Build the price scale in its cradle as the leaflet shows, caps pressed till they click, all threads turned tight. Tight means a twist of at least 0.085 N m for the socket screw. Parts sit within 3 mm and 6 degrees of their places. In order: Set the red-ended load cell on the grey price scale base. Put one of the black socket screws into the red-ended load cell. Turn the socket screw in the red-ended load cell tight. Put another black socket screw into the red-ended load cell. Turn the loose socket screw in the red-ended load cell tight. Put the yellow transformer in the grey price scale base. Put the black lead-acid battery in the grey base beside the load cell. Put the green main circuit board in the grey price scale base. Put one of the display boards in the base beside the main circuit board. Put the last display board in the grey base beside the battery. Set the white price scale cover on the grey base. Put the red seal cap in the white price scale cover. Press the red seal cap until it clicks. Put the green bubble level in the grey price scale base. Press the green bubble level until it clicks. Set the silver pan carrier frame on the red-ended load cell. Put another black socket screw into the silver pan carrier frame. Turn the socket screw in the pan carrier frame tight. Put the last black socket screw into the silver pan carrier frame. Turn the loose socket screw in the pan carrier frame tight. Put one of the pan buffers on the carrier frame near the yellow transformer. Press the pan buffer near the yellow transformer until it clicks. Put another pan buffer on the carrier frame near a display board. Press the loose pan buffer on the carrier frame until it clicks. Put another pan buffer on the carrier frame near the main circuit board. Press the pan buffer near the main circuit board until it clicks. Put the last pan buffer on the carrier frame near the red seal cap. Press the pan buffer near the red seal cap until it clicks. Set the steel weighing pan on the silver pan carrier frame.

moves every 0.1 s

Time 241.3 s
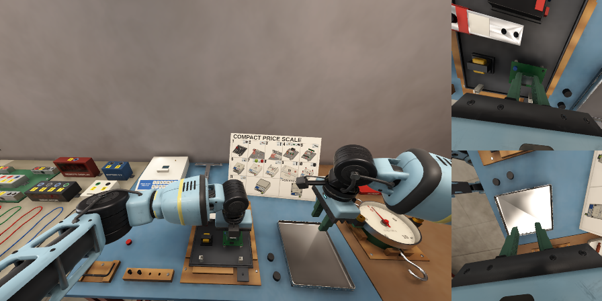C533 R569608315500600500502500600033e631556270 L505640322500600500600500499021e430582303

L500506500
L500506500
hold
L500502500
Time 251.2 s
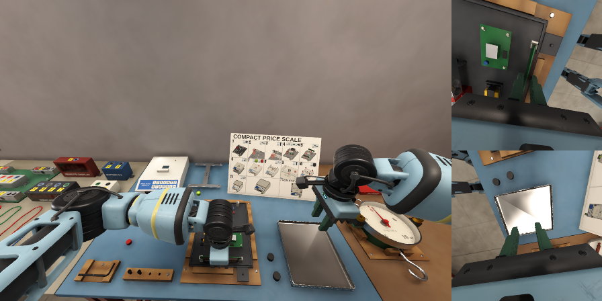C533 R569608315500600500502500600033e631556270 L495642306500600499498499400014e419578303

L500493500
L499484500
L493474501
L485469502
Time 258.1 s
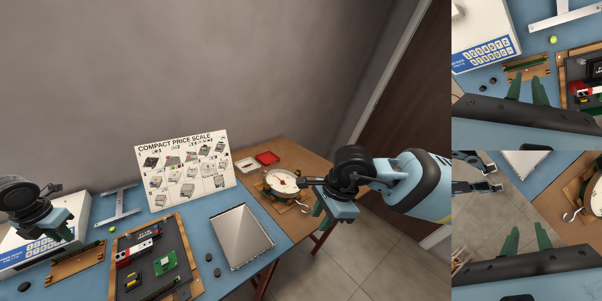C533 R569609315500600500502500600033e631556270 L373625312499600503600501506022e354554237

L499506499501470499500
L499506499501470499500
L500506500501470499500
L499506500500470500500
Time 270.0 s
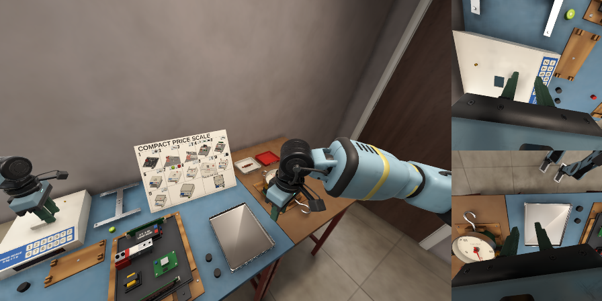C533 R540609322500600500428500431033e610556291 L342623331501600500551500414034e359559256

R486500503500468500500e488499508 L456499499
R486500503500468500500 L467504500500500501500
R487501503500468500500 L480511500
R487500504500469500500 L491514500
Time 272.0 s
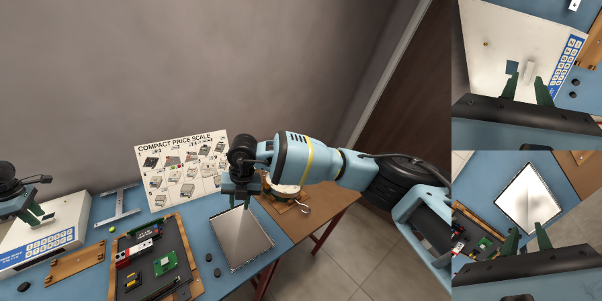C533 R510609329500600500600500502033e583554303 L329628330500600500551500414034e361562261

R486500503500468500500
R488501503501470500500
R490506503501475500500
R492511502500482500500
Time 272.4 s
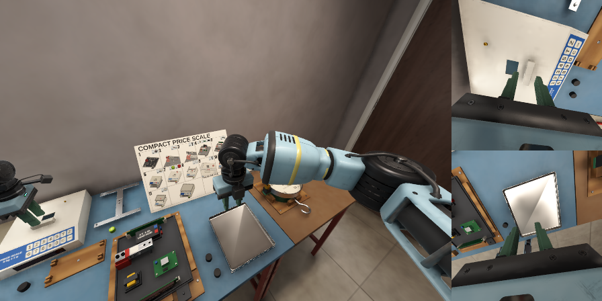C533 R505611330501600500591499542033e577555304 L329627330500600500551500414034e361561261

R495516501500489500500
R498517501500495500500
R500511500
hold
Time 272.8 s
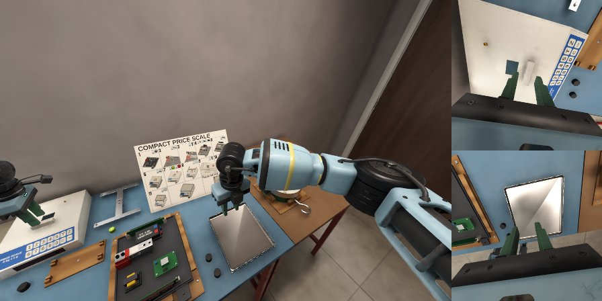C533 R504616330501600500588499548033e576558305 L329627330500600500551500414034e361562261

R500500500
L500500500
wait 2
L502506500500499500500
L503513499
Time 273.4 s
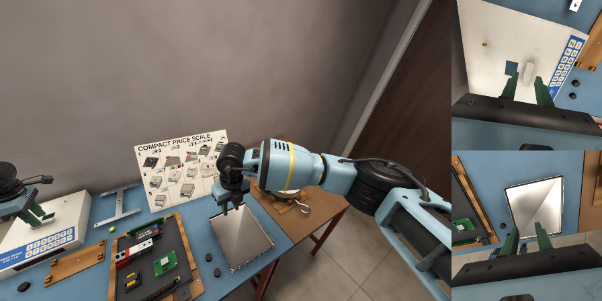C533 R504616330500600500588499548033e576558305 L330629330500600500552500415034e361562261

L503516499
L501514499
L500509500
hold
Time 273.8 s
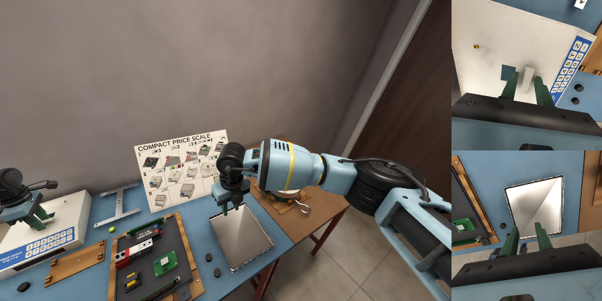C533 R504616330500600500588499548033e576558304 L330634330500600500552500415034e362564261

hold
L500500499500500500466
hold
L500500500
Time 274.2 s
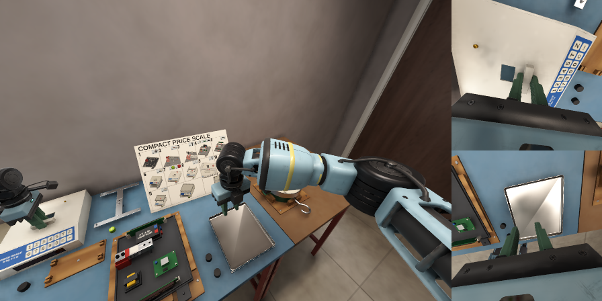C533 R504616330500600500588499548033e576558305 L330634330500600500552500415016e362564261

hold
hold
hold
L500492500
L500483500
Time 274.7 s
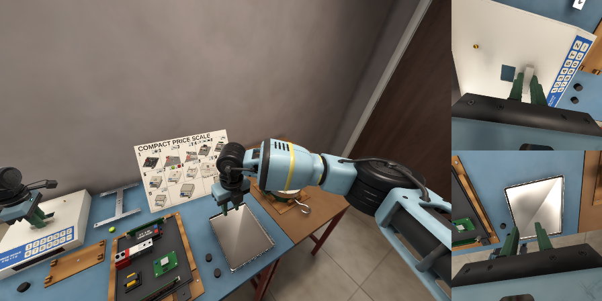C533 R504616330501600500588499548033e576558304 L331632330500600500552500415015e362564261

L499469501
L501459501
L506459499
L514467496
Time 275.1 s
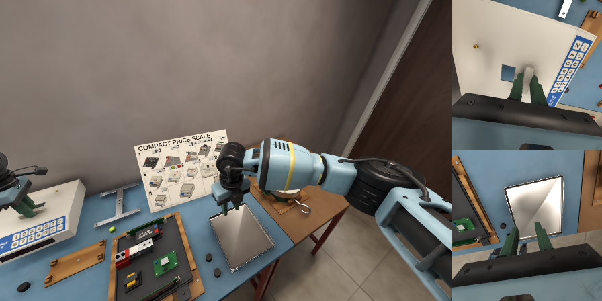C533 R504616330501600500588499548033e576558304 L332617330500600500552500415015e360559258

L527481493
L539490491
L547497489500501500500
L551499488
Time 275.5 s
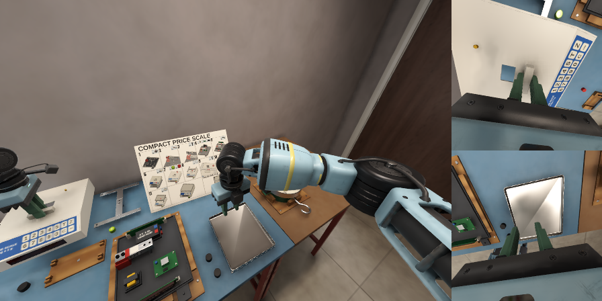C533 R504616330501600500588499548033e576558304 L349613326499600500552501414015e357556250

L551500487500501499500
L552499487
L552500488
L551500488
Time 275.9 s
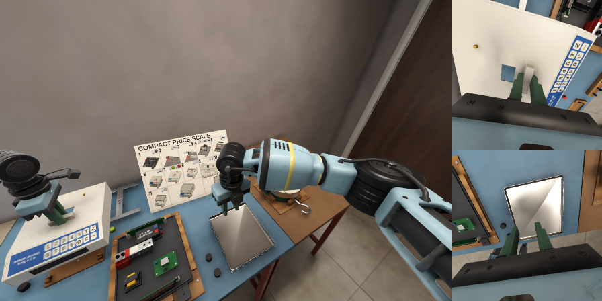C533 R504616330501600500588499548033e576558305 L372613320499600500551501414015e355555245

L551499488500501499500e501498503
L551499488e502498507
L552499489
L552501488499501500500
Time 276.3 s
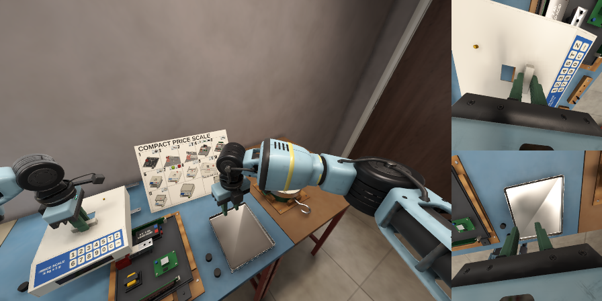C533 R504616330501600500588499548033e576558305 L394613316499600500551500414015e356555248

L552499488
L551499487500501499500
L550499488
L550499488500501500500
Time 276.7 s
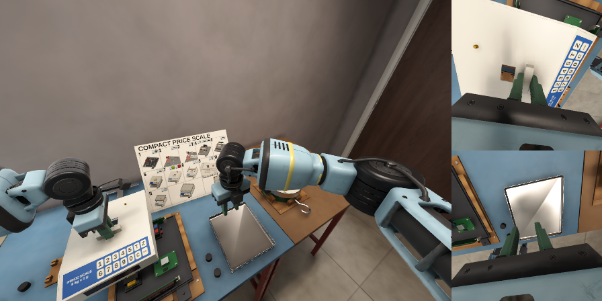C533 R504616330501600500588499548033e576558305 L416613311500600500550500413015e359558256

L550499488500501500500e515506531
L548500488e517506531
L540507491e516508527
L529514493
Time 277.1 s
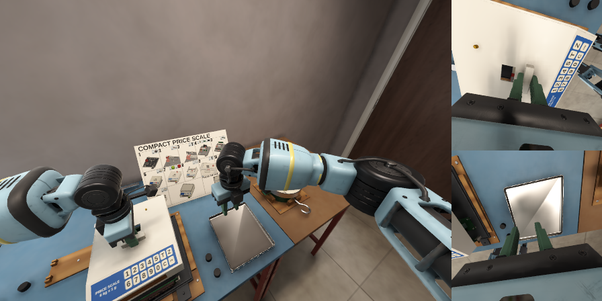C533 R504616330500600500588499548033e576558304 L434615306499600500549500413015e366562269

L516517496
L506515499
L501510499500501500500
hold
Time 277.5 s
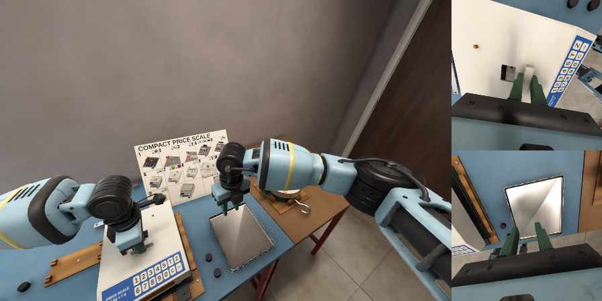C533 R504616330501600500588499548033e576558305 L438621305500600500549500413015e368565272

L500499500
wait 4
L501500501
L502500502
L502503502
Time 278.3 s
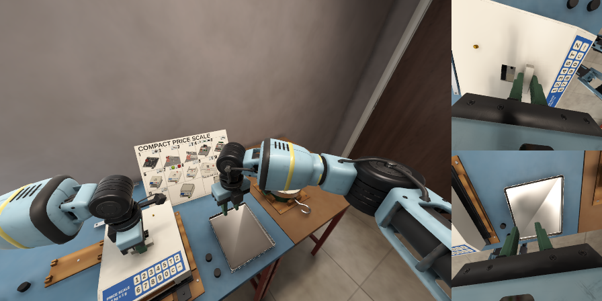C533 R504616330501600500588499548033e576558305 L438621306500600500549500413015e369565273

L501506501
L500507500
L500507500
L500507500
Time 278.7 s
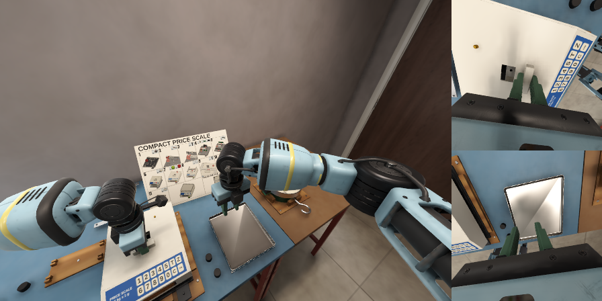C533 R504616330501600500588499548033e576558305 L438624306500600500548500413015e369567273

L500508500
L500508500
L500507499
L500507499
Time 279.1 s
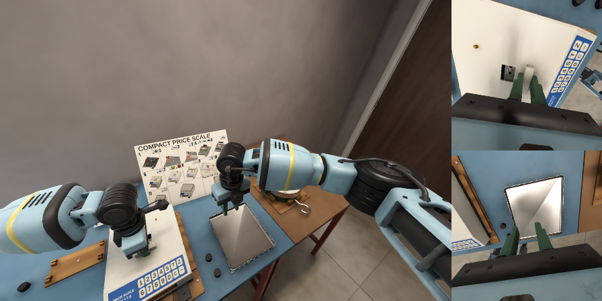C533 R504616330500600500588499548033e576558304 L438628306499600500548500413015e369568272

L500506500
L500504500500499500500
L500501500
hold
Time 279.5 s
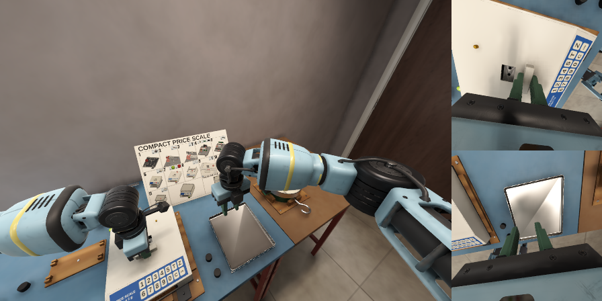C533 R504616330501600500588499548033e576558305 L438630306499600500549500413015e369569272

hold
R507497498 L500500500500500500510
R515492495 L500499500500500500508
R527485492 L500492500
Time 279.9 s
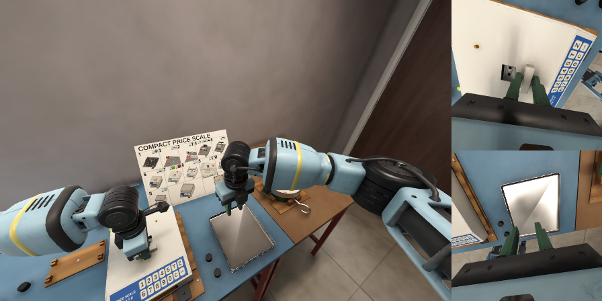C533 R509614329500600500588499548033e579557304 L438630306499600500549500413023e369569272

R537481488 L500485499
R542478486 L495479496
R542479486 L488479493
R536487488 L478488485
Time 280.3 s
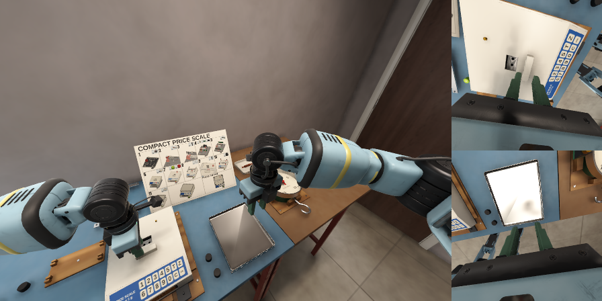C533 R526605323500600501588500548033e596553299 L434621304499600500549501413023e367565270

R527498491 L468501477500500500512
R515507495 L461508473
R506513498500500500500 L458510471
R502510499 L458510471
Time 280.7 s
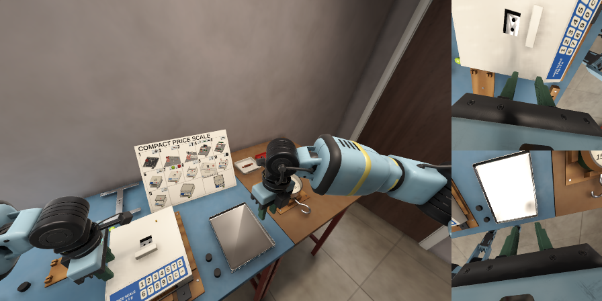C533 R532608321500600500588500548033e604554295 L418625292499600500549501413035e357560250

R501503500 L459510471
L458511470
L458511470
L458510471e501476450
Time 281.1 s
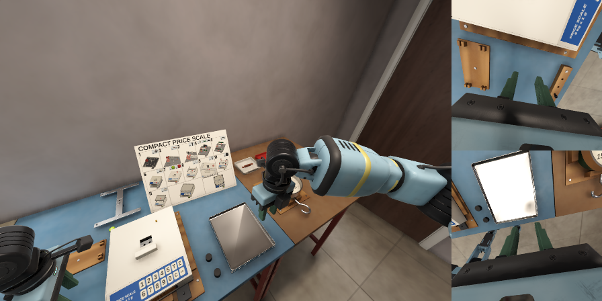C533 R532609321500600501588500548033e604554295 L399630279499600500549500413035e353549226

L458510472e504477452
L458511471e508478458
R500501500 L458511470499500500500e509478462
L458510471e510480466
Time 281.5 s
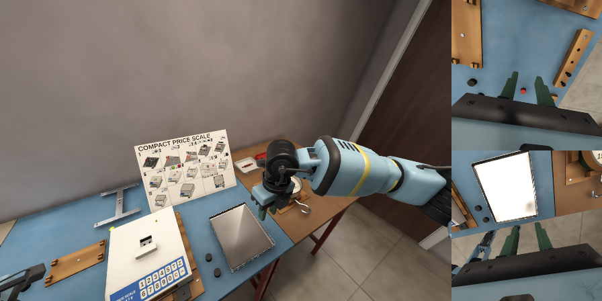C533 R532609321500600500588500548033e604554295 L383634267500600500549500413035e356540207

L459510473e510483473
L464513475e508488482
L471515480500500500500
L483516488
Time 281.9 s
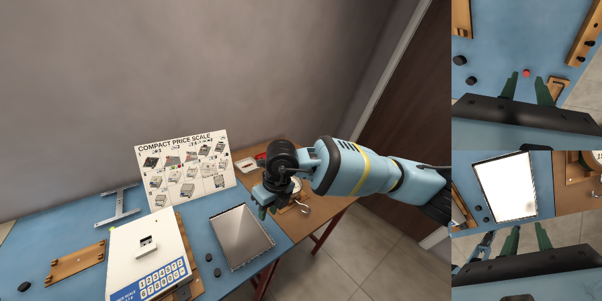C533 R532609321500600500588500548033e604554295 L368639256500600500549500413035e359534199

L492516495
L498510499
L500503500
hold
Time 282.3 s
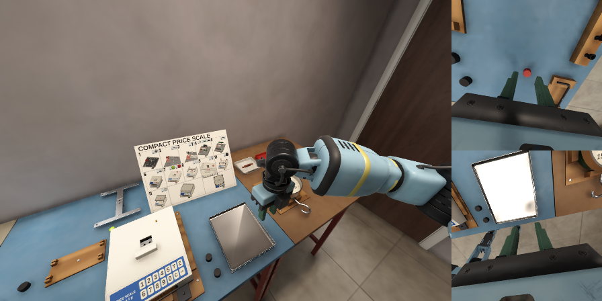C533 R532609321500600500588500548033e604554295 L366644255500600500549500413035e359535200

hold
hold
hold
L500506500
L501512500
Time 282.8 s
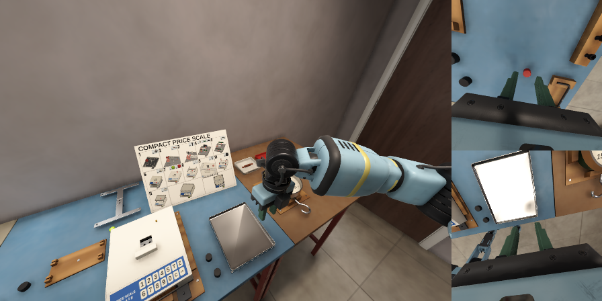C533 R532609321500600501588500548033e604554295 L366645255500600500549500413035e358536201

L502515501
L502514501
L501508500
hold
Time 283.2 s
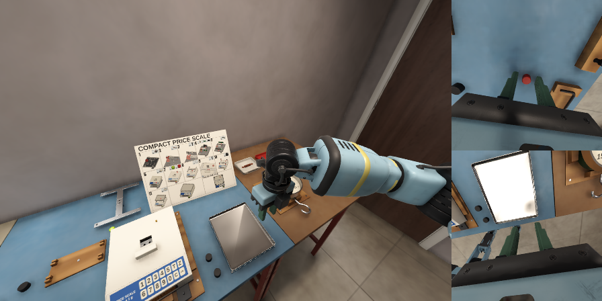C533 R532609321500600500588500548033e604554295 L366650255500600500549500413035e357538204

L500500500
L500500500500500500464
hold
hold
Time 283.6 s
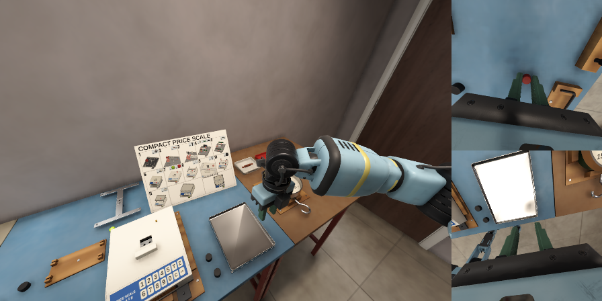C533 R532609321500600501588500548033e604554295 L366650255500600500549500413019e357538205

hold
hold
hold
L500492500
L500483501e504494487
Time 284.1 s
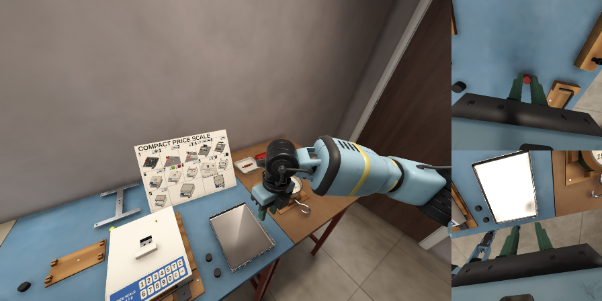C533 R532609321500600500588500548033e604554295 L366648255500600500549500413017e357537204

L503473504e506492484
L508467508500499500500e506491486
L517473518500498500500e501499500
L526482530500497500500e493509515
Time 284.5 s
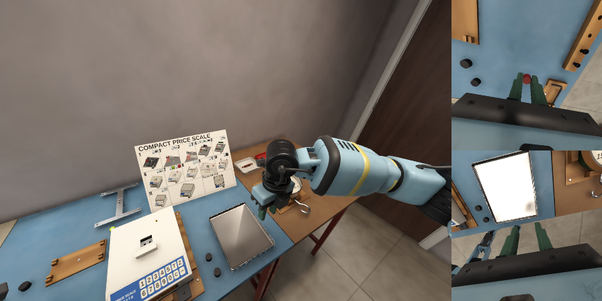C533 R532609322500600501588500548033e604554295 L370637260500600500550500414017e359535200

L532489537500497500500e489518529
L534491539500496500500e488520534
L537491540500496500500e490524543
L537491540500496500500e492525545
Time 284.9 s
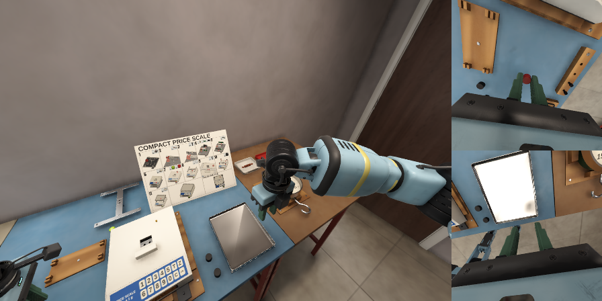C533 R532609321500600501588500548033e604554295 L387631278499600500555500417017e354543214

L537492540500496500500
L535491540500496500500
L536491540500496500500
L537492540500496499500
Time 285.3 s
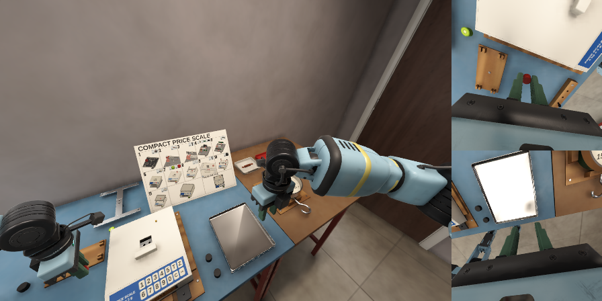C533 R532608321500600501588500548033e604554295 L400628293499600499560500420017e354554235

L537492540500496500500
L535491540501496500500
L536491540501496500500e520513550
L536492540500496500500e524509550
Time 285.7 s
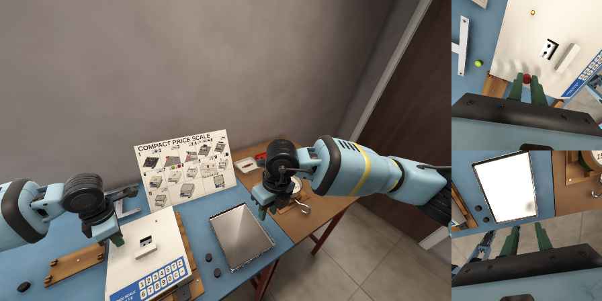C533 R532608321500600501588499548033e604554295 L418623313500600500565500424017e360562259

L536492540500496500500
L534493538500497500500
L530498533501497500500
L523506525501497500500
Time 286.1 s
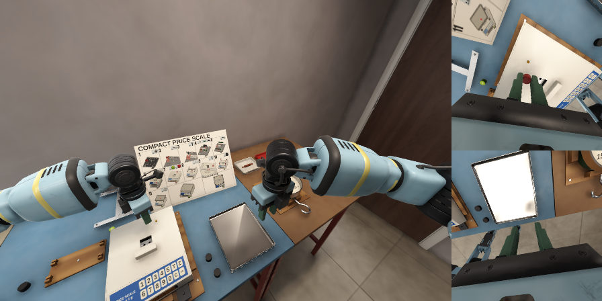C533 R532609321500600500588500548033e604554295 L432622329500600499569500428017e372566277

L513513514
L505516506
L501511502
L500504500
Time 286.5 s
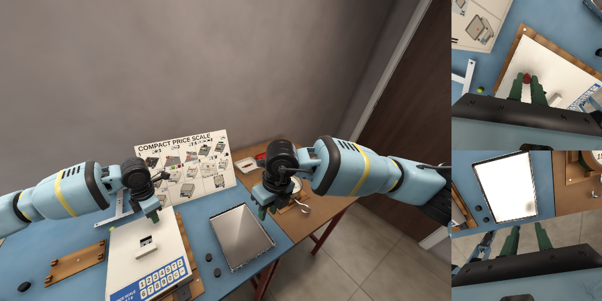C533 R532609321500600501588500548033e604554295 L434627331500600500570500428017e376569281

hold
hold
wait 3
L501500501
L502501502
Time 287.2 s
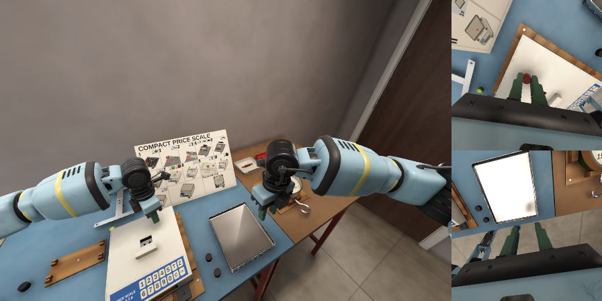C533 R532609321500600501588500548033e604554295 L435627332500600500570500428017e376569281

L501504501
L500507500
L500508500
L501508500
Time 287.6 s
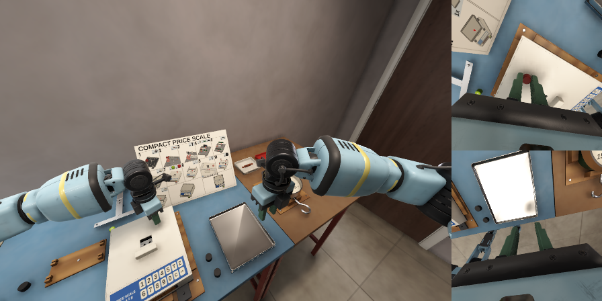C533 R532609321500600500588500548033e604554295 L435630332500600500570500428017e377570281

L500505500
hold
hold
hold
L500503500500500500510
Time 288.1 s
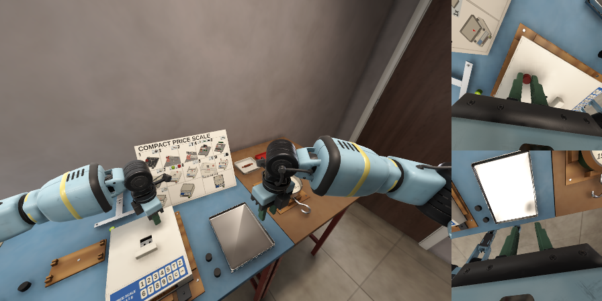C533 R532609321500600500588500548033e604554295 L435630332500600500570500428017e377570282

L500503500500500500509
hold
hold
hold
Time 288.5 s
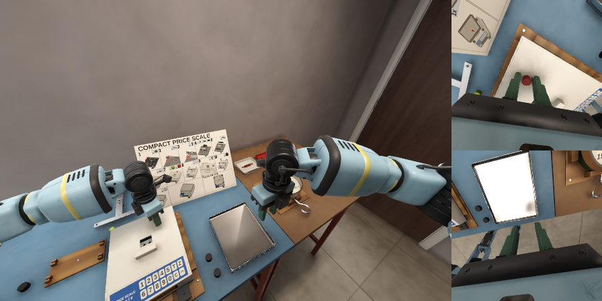C533 R532609321500600500588500548033e604554295 L435630332500600500570500428026e377570281

L500496500
L500492500
L500490500
L500491500
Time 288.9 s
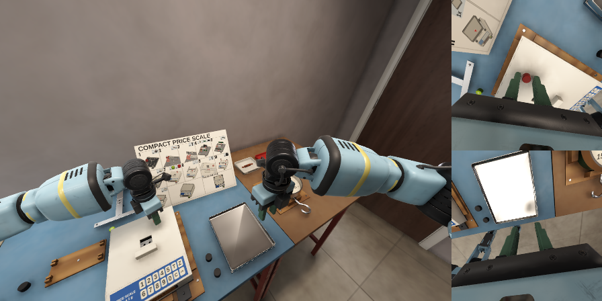C533 R532609321500600501588500548033e604554295 L435628332500600500570500428026e377569281

L500494500
hold
hold
L500500500500500500474
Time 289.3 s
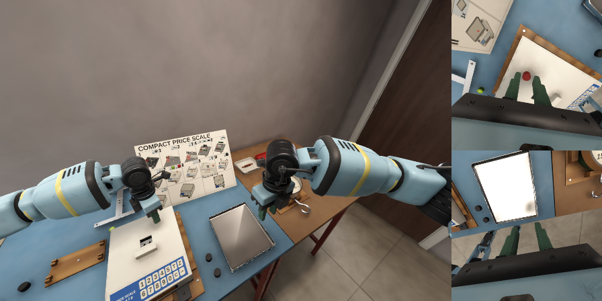C533 R532609321500600501588500548033e604554295 L435626332500600500570500428026e377569281

hold
hold
hold
L500501500
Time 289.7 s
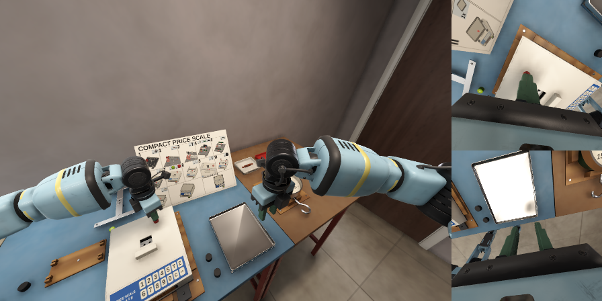C533 R532609321500600501588500548033e604554295 L435626332500600500570500428000e377569281

L500504500
L500507500
L500509500
L500510500
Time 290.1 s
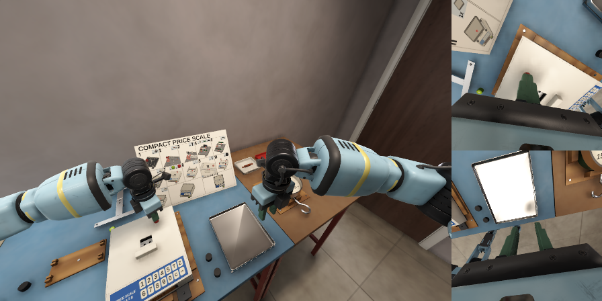C533 R532609321500600501588500548033e604554295 L435628332500600500570500428000e377570282

L500513500
L500516500
Le501502501
hold
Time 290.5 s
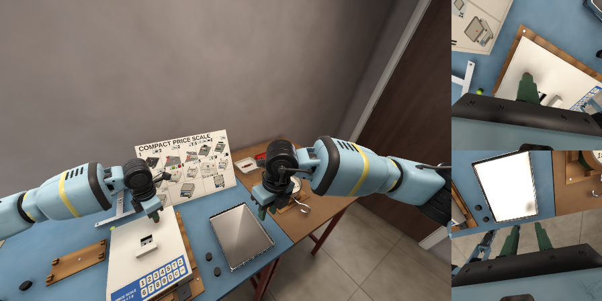C533 R532609322500600501588500548033e603555296 L435628333500600501570501428000e377569283

hold
hold
hold
L500512499
L500508500
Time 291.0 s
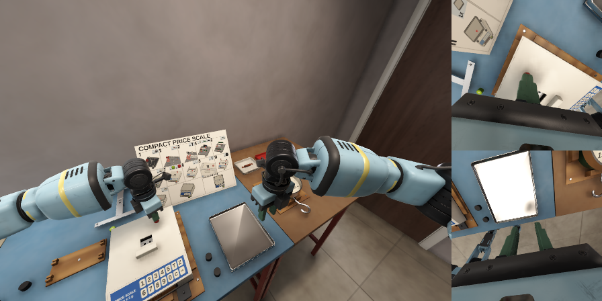C533 R532609321500600500588500548033e603555296 L435628333500600501570501428000e377569282

L500503500
L500499500
L499492500
L496485500500498500500
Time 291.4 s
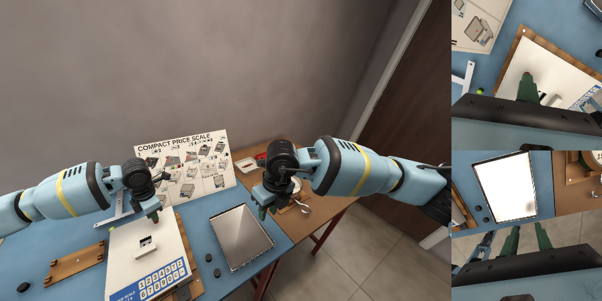C533 R532608321500600500588500548033e604554295 L435626331500600500570500428000e376568281

L488484500500492500500
L477489501500486500538
L465499502500479500500
L455507502499473500500
